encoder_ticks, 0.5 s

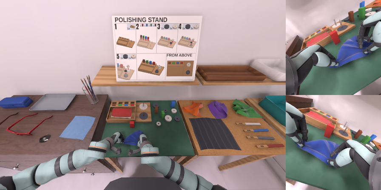R joints 16 13 -55 110 11 -89 107, 360 28 16, 6 36 -93, 99 -17 0, 1, tips 13 30 103, 13 50 104, 5 37 56. L joints 20 49 -54 124 25 -68 101, 366 125 21, 0 -34 -94, -100 -1 1, 0, tips 13 -36 105, 13 -48 105, 5 -38 53. Torso joints 251. Base. Head 0 37. Camera 139 1 642, 72 0 -69, 0 -100 0
2230,2197,1424,3304,2170,1037,3262,1,13,30,103,13,50,104,5,37,56,2270,2608,1429,3455,2332,1274,3197,0,13,-36,105,13,-48,105,5,-38,53,251,0,0,2048,2047,2472

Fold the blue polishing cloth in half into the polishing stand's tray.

2229,2200,1421,3296,2164,1048,3263,3,13,28,104,13,51,105,5,37,60,2270,2608,1429,3454,2332,1274,3197,0,14,-52,100,15,-35,100,5,-38,52,251,0,0,2048,2047,2472
